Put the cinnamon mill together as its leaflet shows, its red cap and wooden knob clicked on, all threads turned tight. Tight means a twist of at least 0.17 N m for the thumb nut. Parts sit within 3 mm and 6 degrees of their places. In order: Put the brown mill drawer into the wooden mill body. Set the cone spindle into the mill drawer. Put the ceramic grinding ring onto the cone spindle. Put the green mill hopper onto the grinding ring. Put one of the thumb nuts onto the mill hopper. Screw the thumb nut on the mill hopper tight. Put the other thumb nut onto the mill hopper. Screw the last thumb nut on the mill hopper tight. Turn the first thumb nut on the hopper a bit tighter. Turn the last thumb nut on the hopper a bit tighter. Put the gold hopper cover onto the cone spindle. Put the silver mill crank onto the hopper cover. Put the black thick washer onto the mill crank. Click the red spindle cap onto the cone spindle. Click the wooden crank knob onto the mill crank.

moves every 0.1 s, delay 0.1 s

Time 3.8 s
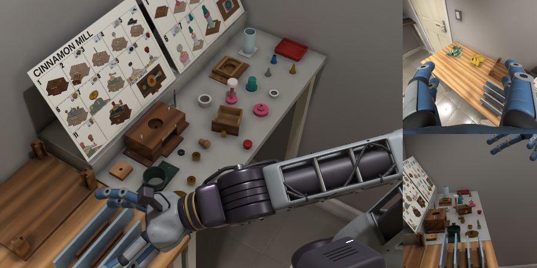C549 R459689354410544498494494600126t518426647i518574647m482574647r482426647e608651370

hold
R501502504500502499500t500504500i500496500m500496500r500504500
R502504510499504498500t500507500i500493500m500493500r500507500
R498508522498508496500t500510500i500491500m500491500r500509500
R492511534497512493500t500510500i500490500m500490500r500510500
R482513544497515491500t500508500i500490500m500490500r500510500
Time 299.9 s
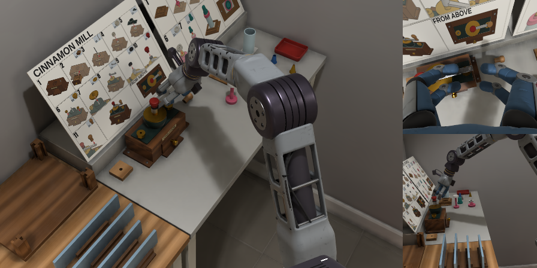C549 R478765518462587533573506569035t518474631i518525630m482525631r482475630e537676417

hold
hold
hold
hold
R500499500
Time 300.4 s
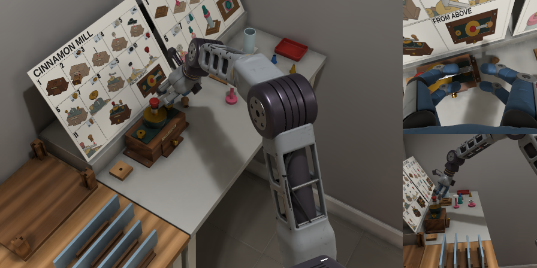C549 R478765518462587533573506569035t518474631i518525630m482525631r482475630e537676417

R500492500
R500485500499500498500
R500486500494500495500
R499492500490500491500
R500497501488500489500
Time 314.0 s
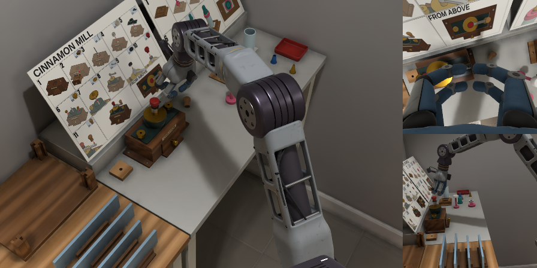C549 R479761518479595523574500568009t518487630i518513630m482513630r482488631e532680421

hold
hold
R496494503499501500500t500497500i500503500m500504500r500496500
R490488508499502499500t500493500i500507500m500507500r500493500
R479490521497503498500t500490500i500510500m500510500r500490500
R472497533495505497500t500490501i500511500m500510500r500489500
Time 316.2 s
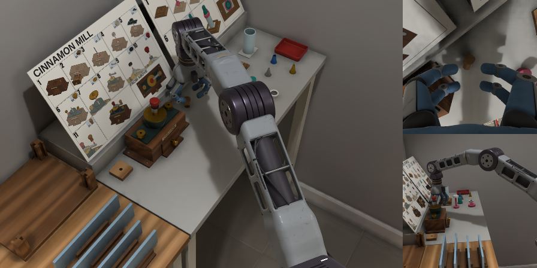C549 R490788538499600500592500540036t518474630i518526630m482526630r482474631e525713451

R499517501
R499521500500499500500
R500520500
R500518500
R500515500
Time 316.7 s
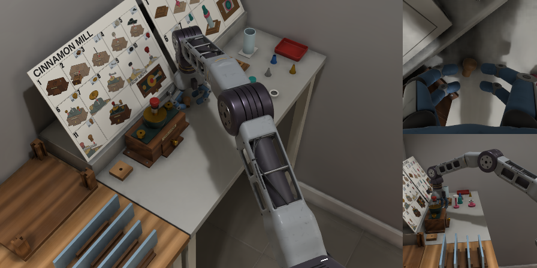C549 R490796538499600500591500541036t518474630i518526630m482526630r482474631e524714452

R500508500
R500503500
hold
hold
Rt500505500i500497500m500497500r500504500
Rt500506500i500493500m500493500r500507500
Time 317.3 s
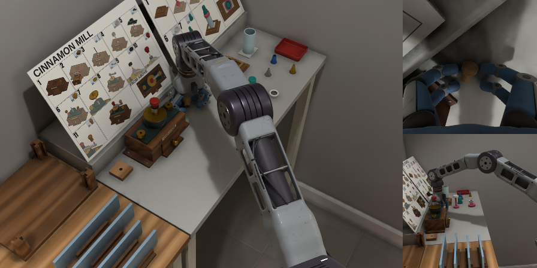C549 R490799538499600500591500541036t518474630i518526630m482526630r482474631e524716452

Ri500490500m500490500r500510500
Rt500503500i500495500m500495500r500505500
Rt500499500m500495500r500505500
Rt500499499i500498498m500499499r500502498
Rt500502498i500494497m500495497r500505497
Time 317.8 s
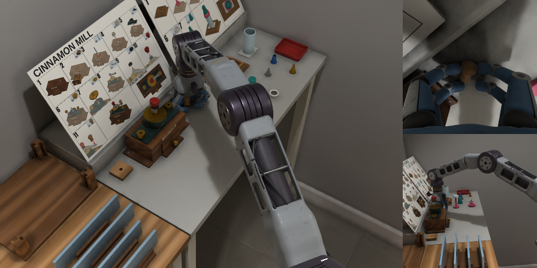C549 R490799538499600500591500541025t518478631i518519631m482517631r482483631e524716452

Rt500505497i500491496m500493496r500507496
hold
Rt500508498i500490497m500493498r500507498
Rt500508498i500490497
Rt500509497i500489496m500496499r500504499
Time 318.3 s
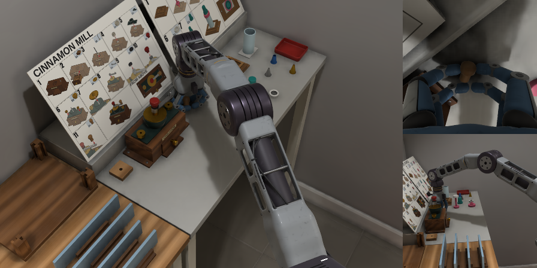C549 R490799538499600500591500541021t518480630i518517630m482508626r482492626e524716452

Ri500488495
R500497500t500507497i500489495m500499500r500501500
R500493500t500505498i500491496m500501501r500499501
R500488499500503500500t500504499i500492497m500503502r500497502
R501485498500508500500t500503499i500494498m500504502r500496502
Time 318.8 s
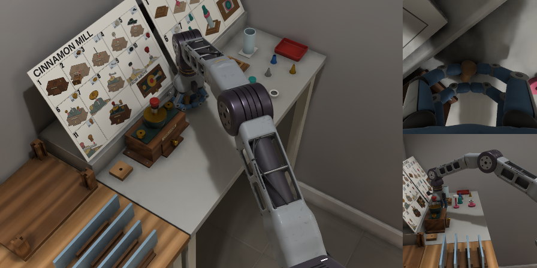C549 R490797538499600500591500541021t518480631i518517631m482507627r482492627e524715452

R502486496500516500500t500503499i500495498m500504502r500496502
R503492494500523500500t500502499m500503502
R504496492500527500500i500496498m500503501r500498501
R504499491500529500500m500502501r500498501
R504500491500529500500t500503498i500495498m500501500r500499500
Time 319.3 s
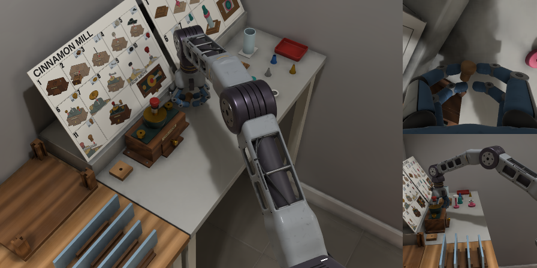C549 R491793536499600500599501512022t518479631i518518631m482512629r482488629e525710450

R504502492500529500500t500505498i500492497m500497499r500503499
R504503492500529500500t500507497i500490495m500494497r500506497
R504504492500528500500t500508496i500488494m500493496r500507496
R503505492500525500500t500507497r500504498
R503508494500521500500t500506498i500490496m500499500r500501500
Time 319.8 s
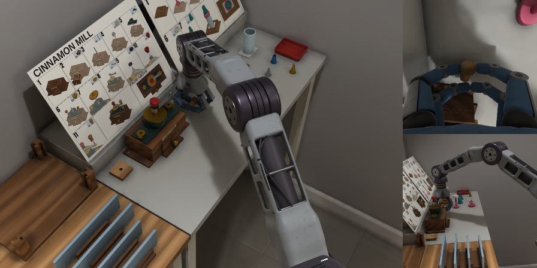C549 R493794531499600501590501457021t518480630i518517631m482507627r482493627e527705446

R502510497500515500500t500505498i500492496m500502501r500498501
R501513499t500504498i500493497m500503502r500497502
R500512500t500503498i500494498m500504502r500496502
Rt500503499i500495498r500496502
Rt500503499i500496498m500503501
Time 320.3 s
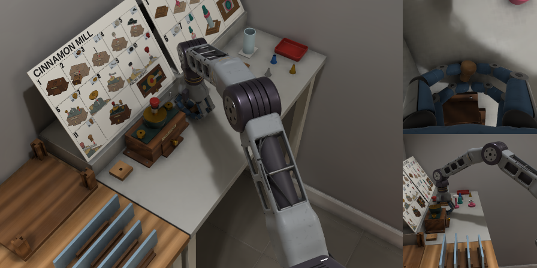C549 R494799530499600501581501442021t518479631i518517631m482510628r482490628e527705446

R500501500t500502499m500502501r500498501
Rt500503499
Rt500505498i500493497m500498499r500502499
R500499499t500507498i500490496m500495498r500505498
R500494499500501500500t500507497i500489495m500494497r500506497
R502488496500503500500m500496498
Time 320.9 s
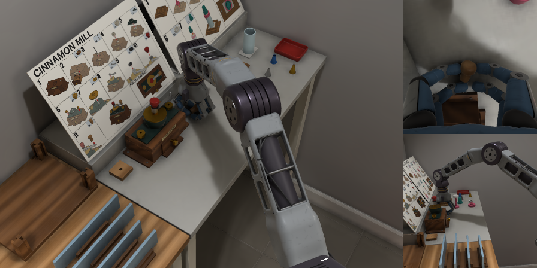C549 R494799530499600501581501442021t518480631i518517631m482511629r482489629e527705446

R510487486500509499500t500505498i500491496m500499500r500500499
R518491476500516499500t500504498i500493497m500502501r500497501
R520499472500518499500t500503499i500494498m500504502r500496502
R518505474500516499500i500495498m500504502
R512510482500511499500t500502499m500504502r500497502
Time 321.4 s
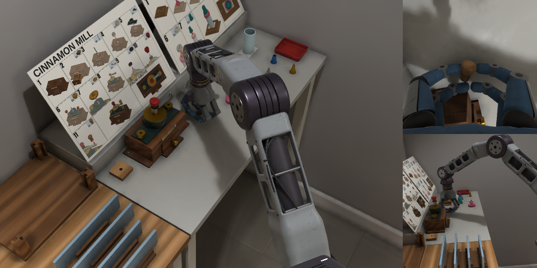C549 R499795521500600501569501427021t518480631i518517631m482509628r482490628e530696440

R507512491500505500500i500496498
R502509497500502500500r500498501
hold
Rt500504498i500494497m500499499r500501499
Rt500506497i500492496m500496498r500504498
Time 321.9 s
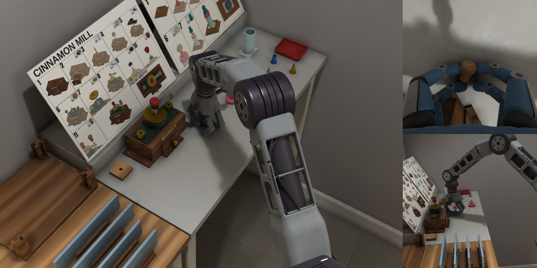C549 R503799516501600501561501420022t518479631i518517631m482513630r482487630e532693437

Rt500505498i500493497
Rt500501499i500498499m500500501r500500501
Rt500499500i500501500m500503501r500497501
Rt500499500m500504501r500496501
Rt500499500i500501500r500496500
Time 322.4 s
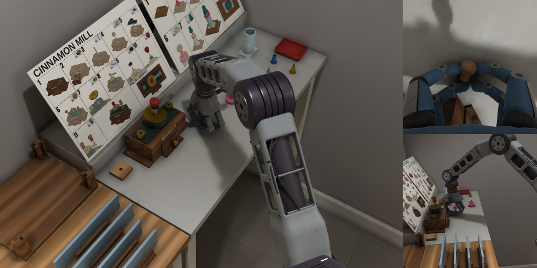C549 R503799516501600501561500421023t518479631i518518631m482511629r482489629e532693437

Rt500498500i500501500m500503500r500497500
Rt500496500i500503500m500504500r500496500
Rt500494500i500506500m500509501r500491501
Rt500496500i500506500m500510501r500490501
Rt500499500m500508501
